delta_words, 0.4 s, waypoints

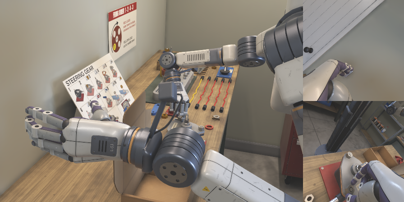R 129 616 1290, -1 100 0, 31 0 -95, 11, tips 15 29 125, 15 66 125, 6 43 74, -10 40 66, -21 39 59. L -145 267 575, -58 -3 81, 81 9 58, 96, tips 15 12 123, 21 -106 124, 4 -106 125, -13 -107 122, -28 -104 102. Base. Camera 725, 1 39 92, 100 -2 0

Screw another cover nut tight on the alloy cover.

R ccw 4 tipright 1 close 1t500499499i500494500m500500500r500500500l500500500 L right 1 tipaway 0 B500500500
